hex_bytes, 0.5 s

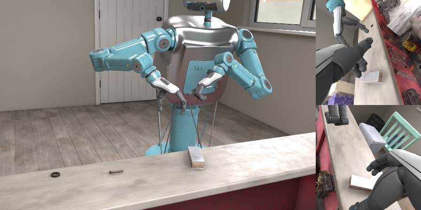R 69 378 1285, 12 99 6, 91 -9 -40, 81, tips 15 -1 124, 21 95 125, 4 95 125. L 224 378 1402, 2 97 -24, 77 14 63, 0, tips 65 -96 80, 22 -61 92, 5 -62 96. Camera 557, 1 27 96, 100 -4 0

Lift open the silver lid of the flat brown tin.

7CD7CD9DF80080080026B80080080080080080080080080086E8419D97FA7E7805FFF800800800800800800800800800
